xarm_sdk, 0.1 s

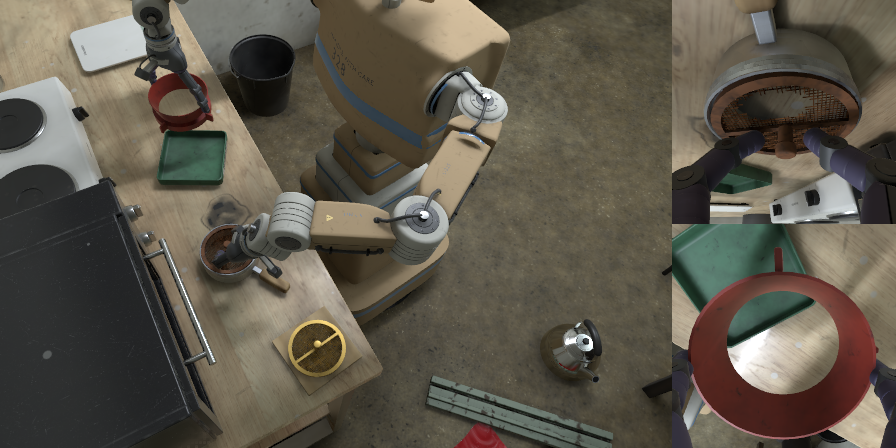R 443 -218 943, 0 0 -100, 42 -91 0, 124, tips 0 -74 146, 0 67 146. L 529 137 858, 16 -54 -83, 96 28 0, 29, tips 0 23 146, 0 -23 147. Base. Camera 679 641 1823, -33 -38 -87, -81 59 5
right.set_servo_cartesian([442.8, -218.4, 942.8, 179.9, 0.1, 24.6])
right.set_gripper_position(837)
right.move_thumb(0.0, -74.1, 145.7)
right.move_index(0.0, 66.7, 146.2)
left.set_servo_cartesian([529.3, 136.7, 857.9, 179.8, 34.3, 106.1])
left.set_gripper_position(198)
left.move_thumb(0.0, 23.3, 146.1)
left.move_index(0.0, -22.6, 146.6)
base.move(0.0, 0.0, 0.0)

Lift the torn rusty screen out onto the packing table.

right.set_servo_cartesian([442.9, -218.5, 943.0, 179.9, 0.1, 24.6])
right.set_gripper_position(737)
right.move_thumb(0.0, -38.0, 152.3)
right.move_index(0.0, 14.5, 145.0)
left.set_servo_cartesian([529.2, 135.9, 857.6, 179.9, 34.3, 106.1])
left.set_gripper_position(135)
left.move_thumb(0.0, 18.3, 146.1)
left.move_index(0.0, -17.6, 146.6)
base.move(-0.1, -0.2, 0.0)
